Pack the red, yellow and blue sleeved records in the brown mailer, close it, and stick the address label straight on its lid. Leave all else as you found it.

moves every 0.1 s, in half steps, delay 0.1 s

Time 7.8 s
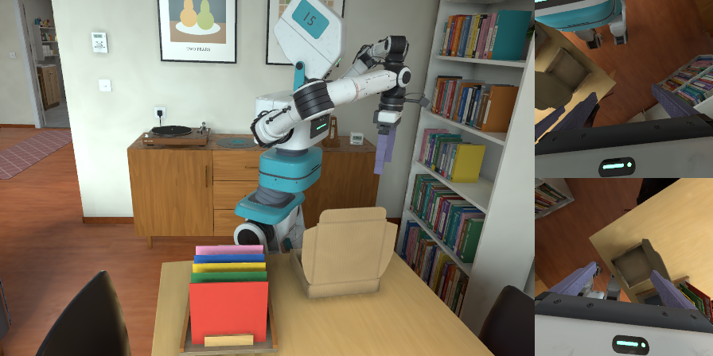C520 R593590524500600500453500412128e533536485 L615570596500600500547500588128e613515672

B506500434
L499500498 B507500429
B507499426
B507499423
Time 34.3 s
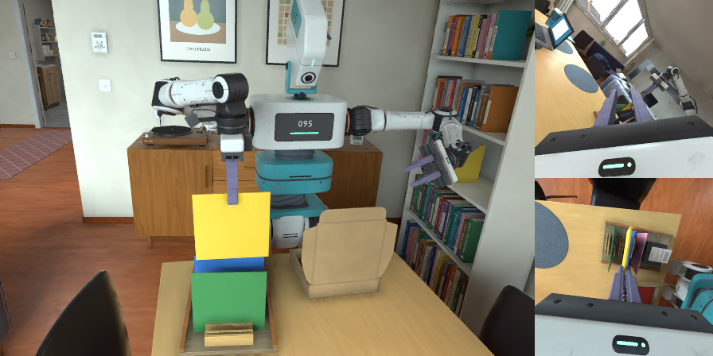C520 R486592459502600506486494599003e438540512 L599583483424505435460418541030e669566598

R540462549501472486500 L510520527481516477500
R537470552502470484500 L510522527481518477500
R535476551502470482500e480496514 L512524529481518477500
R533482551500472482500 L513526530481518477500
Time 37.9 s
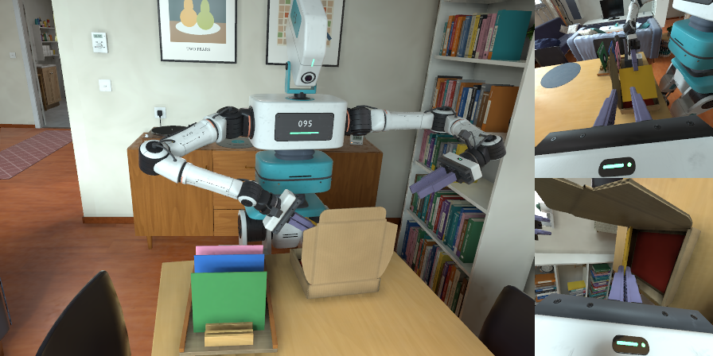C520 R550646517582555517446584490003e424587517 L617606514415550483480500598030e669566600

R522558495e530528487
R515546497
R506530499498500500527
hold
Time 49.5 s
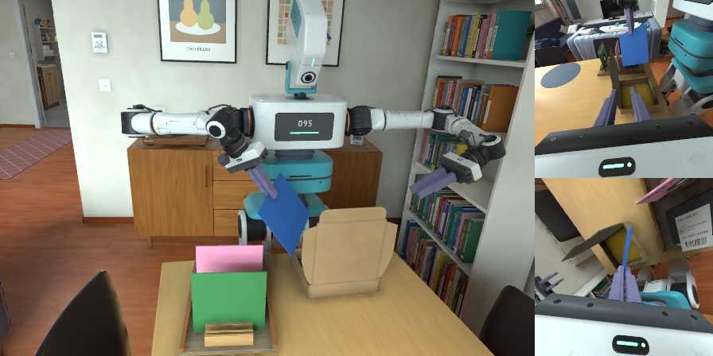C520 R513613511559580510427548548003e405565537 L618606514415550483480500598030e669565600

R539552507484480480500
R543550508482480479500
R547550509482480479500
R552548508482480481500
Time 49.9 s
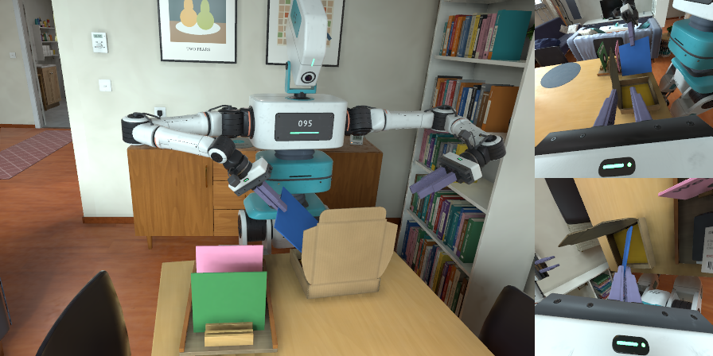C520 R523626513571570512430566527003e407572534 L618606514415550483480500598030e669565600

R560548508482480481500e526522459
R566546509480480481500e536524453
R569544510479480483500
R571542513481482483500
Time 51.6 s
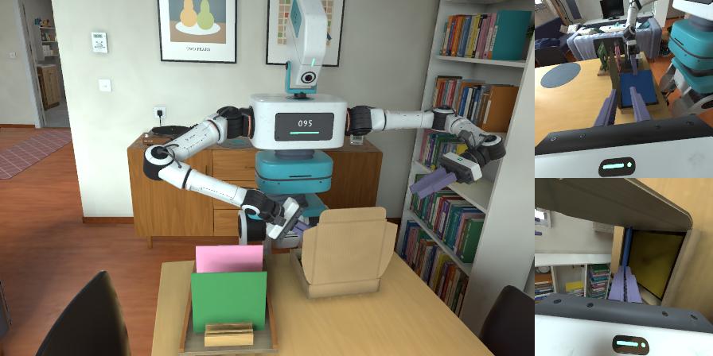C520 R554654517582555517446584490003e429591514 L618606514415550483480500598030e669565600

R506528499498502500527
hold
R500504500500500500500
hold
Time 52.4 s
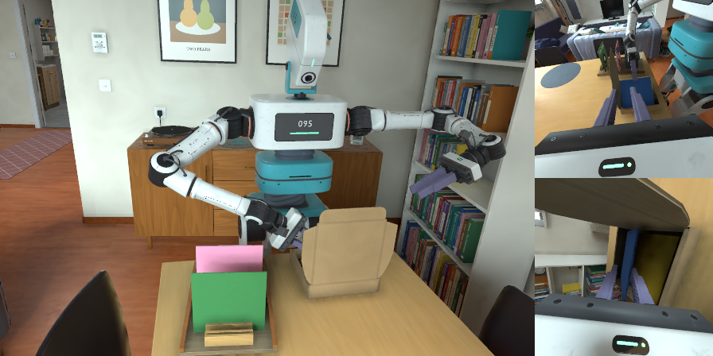C520 R555659516582555516447584489030e431593514 L618606514415550483480500598030e669566600

R497518497495498530500
R491528496493498537500
R484536496493500539500
R482540496493502539500
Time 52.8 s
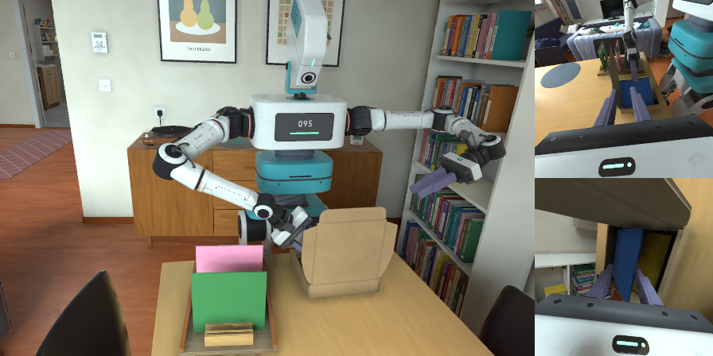C520 R554663516570569515432572486050e438584507 L618606514415550483480500598030e669566600

R485542494491502537500
R489540495491500537500
R488538497493500537500
R490532498493500537500
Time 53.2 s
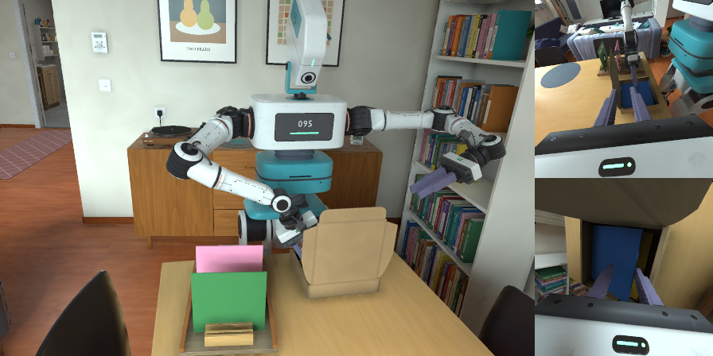C520 R551672515548587509414548483050e450582501 L617606514415550483480500598030e669566600

R492526498491500537500
R496520501491500537500e595480488
R500514502493500537500e596484494
R502512500493500537500e598496503
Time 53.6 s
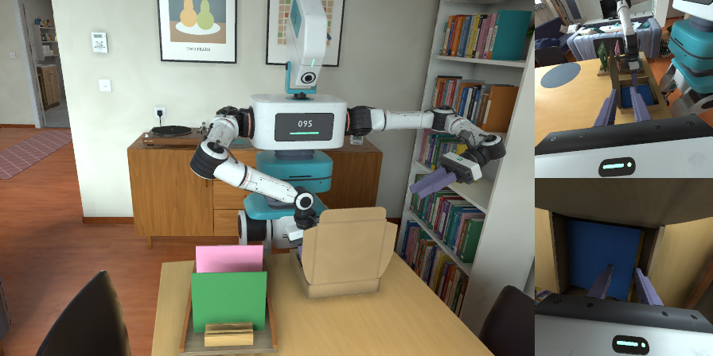C520 R549678515521598504404521481050e469579498 L617606514415550483480500598030e669566600

R502514500494500535500e592502510
R498508500494500523500e558500508
R492504500e518498502
R484504496500500502500
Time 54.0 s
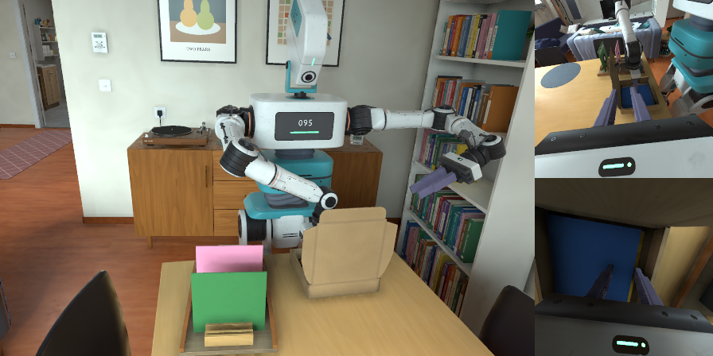C520 R549680515496600499402496481051e487578499 L618606514415550483480500598030e669565600

R481504495
R486504499
hold
hold
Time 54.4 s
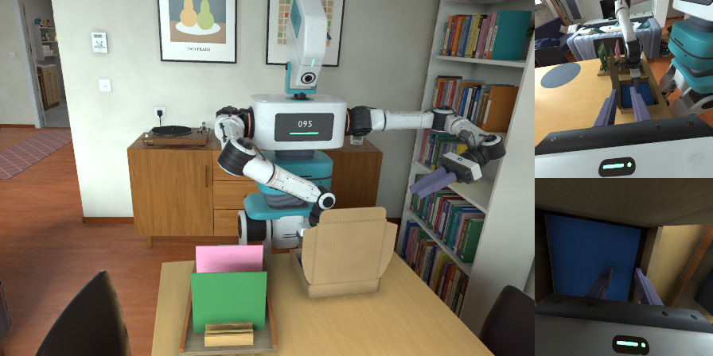C520 R546680514496600499402496481050e485578498 L618606514415550483480500598030e669566600

R498494501
R500482502
R504464501
R502450500
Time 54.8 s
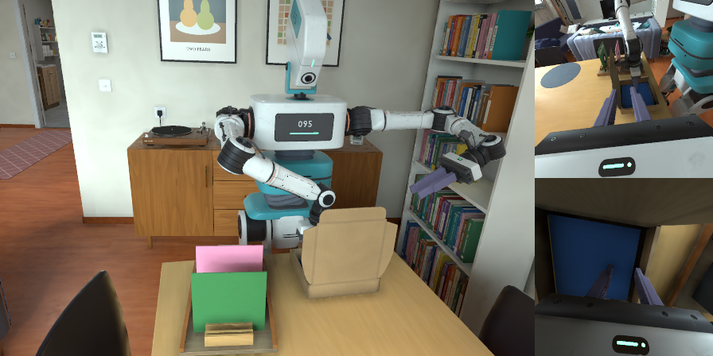C520 R546677515496600499402496481050e485577498 L617606514415550483480500598030e669566600

R502448499
R502454500
R502472500
hold
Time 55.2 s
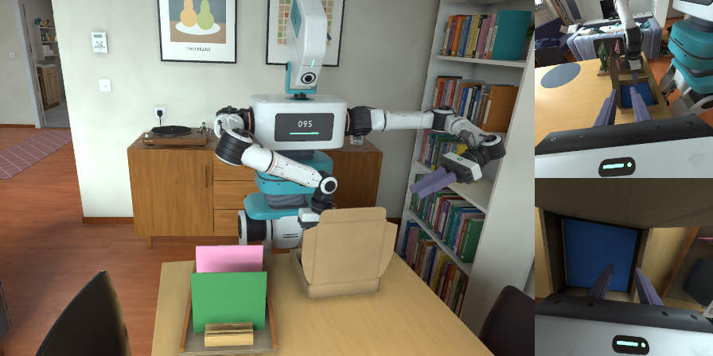C520 R547666514496600499402496481050e483570498 L617606514415550483480500598030e669566600

hold
hold
B496500500
B486500499
B472500498
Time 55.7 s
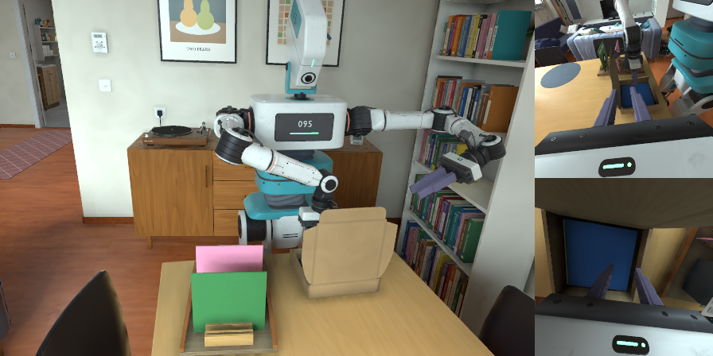C520 R547667515496600499402496481050e483570498 L617606514415550483480500598030e669566600

B458500498
R499498504 B448500497
B443500497
B443500497
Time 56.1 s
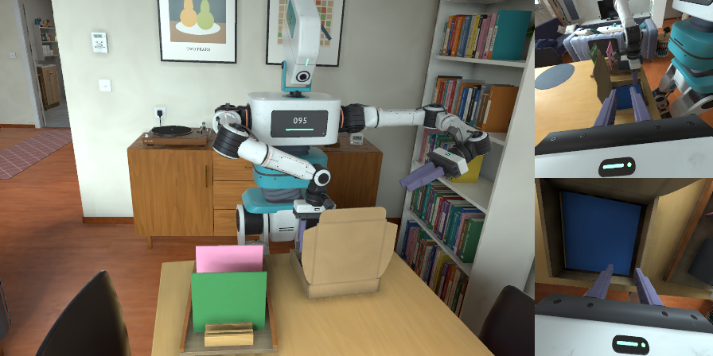C520 R542667535496600499402496481050e477570521 L613606533415550484481500598030e664566622

B447500497
B455500497
B467500498
B481500499
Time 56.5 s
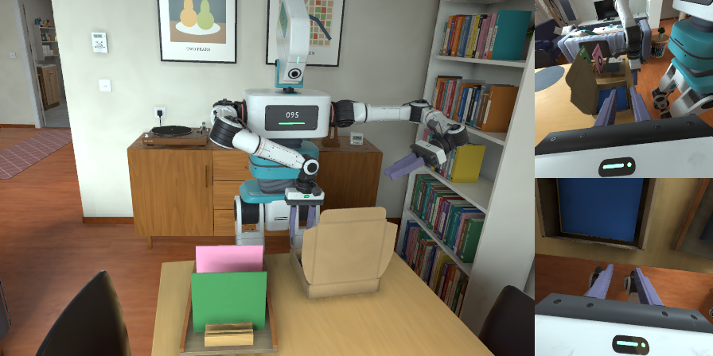C520 R537666557496600499402496482050e473570542 L608606555415550484482500598030e660566641

L501502496500502500500
hold
hold
hold
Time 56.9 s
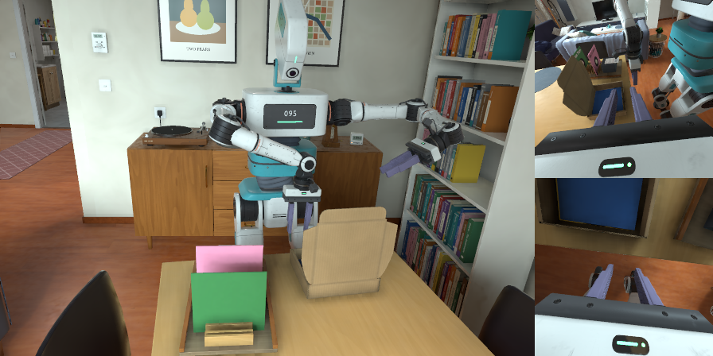C520 R537667559496600499402496482050e472570543 L607606557415550485483500598030e660566642

hold
hold
hold
L496500481
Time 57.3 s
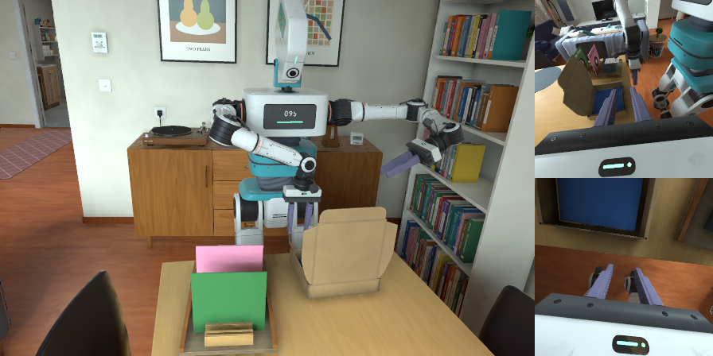C520 R537667559496600499402496482050e472570543 L607606557415550485483500599030e660566642

L491500459
L485502441
L484500430
L483498426
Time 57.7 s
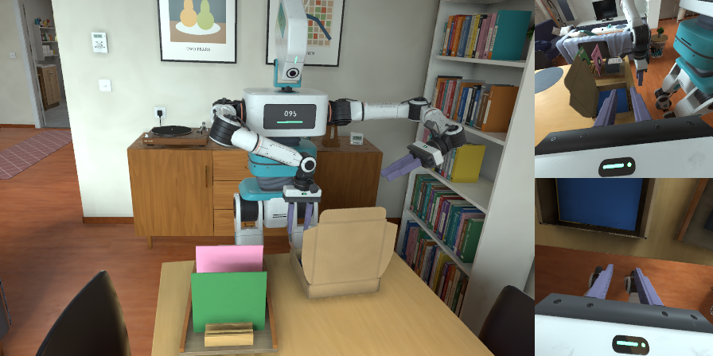C520 R537667559496600499402495482050e472570543 L605606547415550486483500599030e659563633

L483500426
L483500426498498500500e477486431
L483498426e473488432
L483498426e469496431
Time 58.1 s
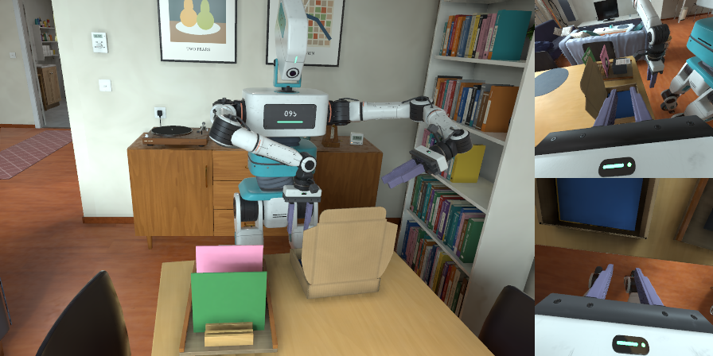C520 R537667559496600499402495482050e472570543 L601606531415550485483500599030e655560616

L482502428500498500500e467504432
L483502426e460506433
L483502426498496500500e457506430
L481502424
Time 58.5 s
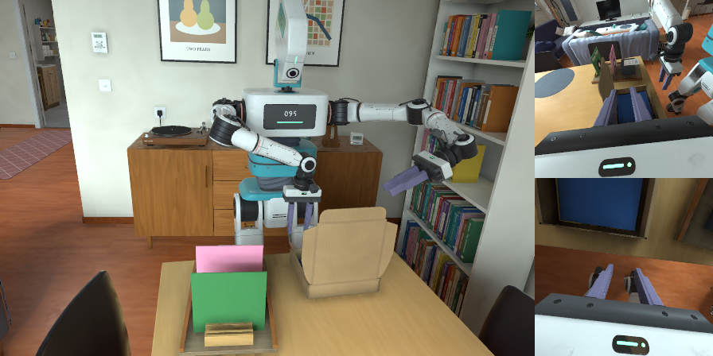C520 R537667559496600499402495482050e472570543 L597606514415550485482500598030e647560600

L483504426
L487506435
L489506450
L494502472
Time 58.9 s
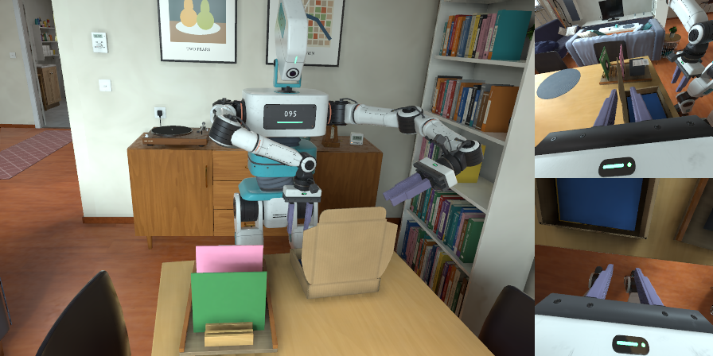C520 R536667559496600499402495482050e472570543 L593607499415550484482501598030e633564584

hold
hold
hold
hold
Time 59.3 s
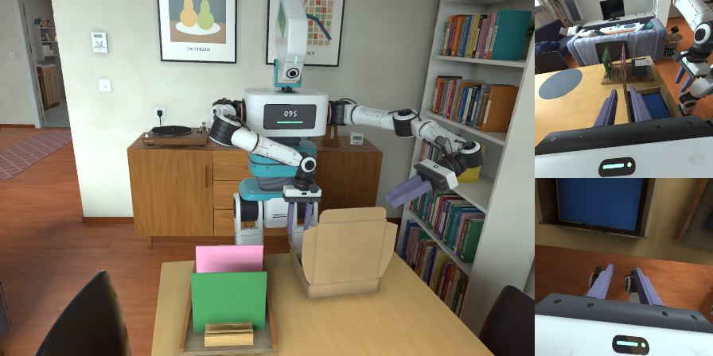C520 R537667559496600499402495482050e472570543 L593607497415550483481501598030e628566580

R498492489502506499500 L480512497
R499482479503514497497 L460524495500498500497
R497476469503520495500 L451530490
R494472464505524495500 L451528490
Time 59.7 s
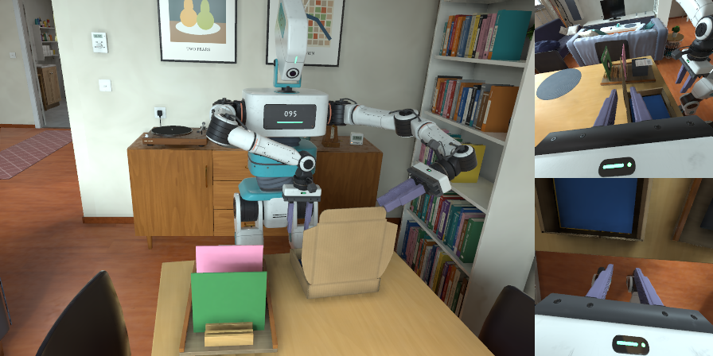C520 R536664556497600501401498489050e470569543 L587611496415550483480501598030e630566581

R493468459505526495500 L459524492
R493468459505526495496 L472516495500500500472
R493472461505526495500 L486508499
R494474464506524493500 L496502501496500499500
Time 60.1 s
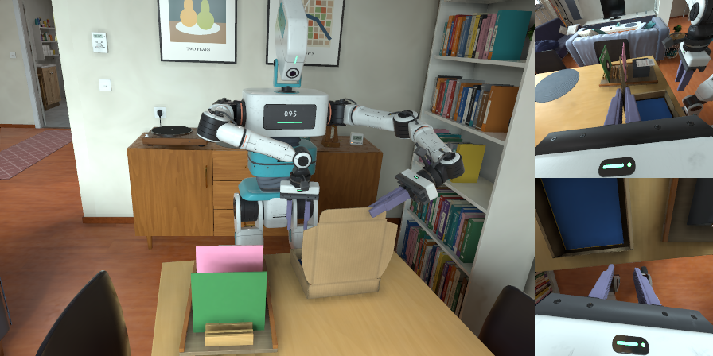C520 R535656546503600506401502511045e461567543 L579615495415550483481501598003e629568580

R494474464505524495500 L498502508484500496500
R492472465505522495500 L498504518473500494500e552476547
R492472465505522495500 L496504524469500493500
R492474463505524495497 L496504526467500492500
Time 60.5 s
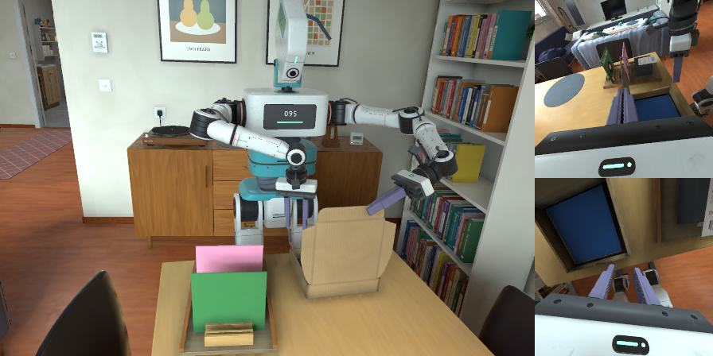C520 R533651539508599509404505527045e457566543 L578615498417549476481516597002e635565586

R493474461505524495500 L496506524465500494500
R493474461503522495500 L497506522465500494500
R492474463503522495496 L497506520466500494500
R492474463505524495500 L496506516466500494500
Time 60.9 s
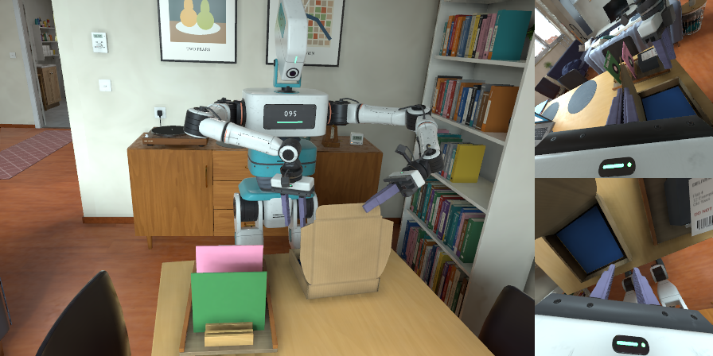C520 R531645531513599510410508544040e452565544 L577616503419546463482541590002e646565598

R493476461505524495500 L497506512465500494500
R493476461505522495500 L500506510465500494500
R493474461505522495500 L500506508465500494500
R495474462505524495497 L499506504465502494500
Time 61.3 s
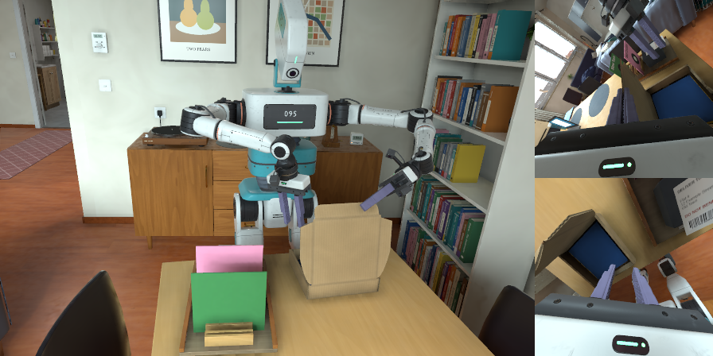C520 R530639523519597512420509559041e449564545 L577617506422539452484563576002e651569607

R495474462503524495500 L500506502465502494500
R495474462503522495500 L500506502465502494500
R497474460505522495500e500488502 L499506504466500494500
R497474460506524493500 L500506502466500494500
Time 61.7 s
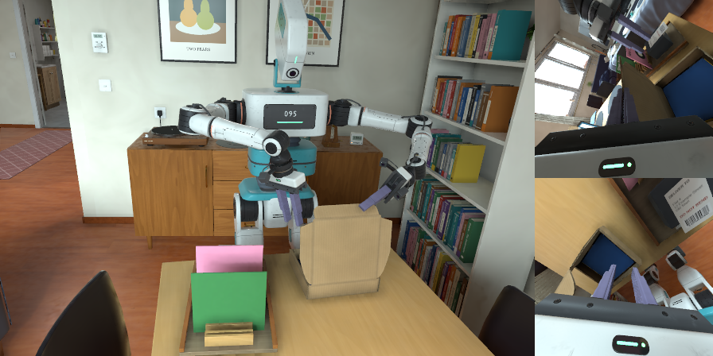C520 R528633513526596512434509575038e447562545 L577618507423528442489583554002e654579614

R497474460506524493500 L498506500465500494500
R498474458505524495496 L498506501465502494500e495562521
R501474459505524495500 L498506501466502494500
R503472460503524495495 L498504501468500495538
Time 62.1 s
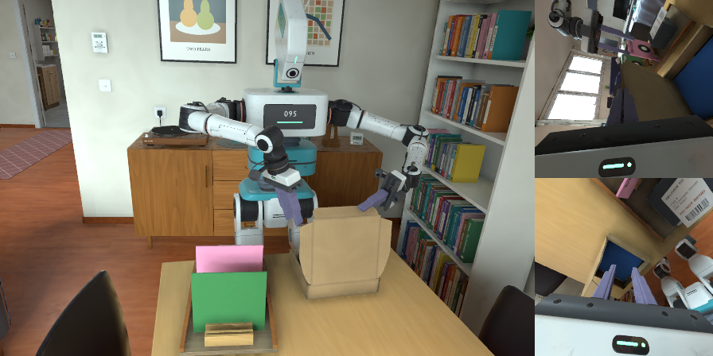C520 R528628505532594511448508585038e448561545 L576619508424518437494594534002e654588618

R504472458503524495500 L500504500478500497500
R504472456506526493500
R507472454506526493500 L503500495508500502500e498504500
R508472457505526495500 L504496493519500505500e502486490
